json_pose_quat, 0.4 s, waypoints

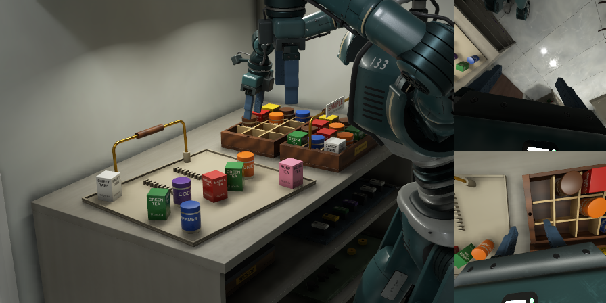R 311 -589 129, 15 -10 -98, -54 -84 1, 53. L 334 269 437, 0 0 -100, 0 100 0, 110. Base. Camera 505 1489 776, -5 -94 -35, -100 7 -3
{"right": {"position": [0.311, -0.589, 0.129], "rotation": [0.029, 0.957, -0.278, 0.085], "gripper": 0.053}, "left": {"position": [0.334, 0.269, 0.437], "rotation": [0.000, 0.000, 1.000, 0.000], "gripper": 0.110}, "base": [0.000, 0.000, 0.000]}

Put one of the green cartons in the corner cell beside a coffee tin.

{"right": {"position": [0.393, -0.464, 0.129], "rotation": [0.016, 0.972, -0.228, 0.060]}}
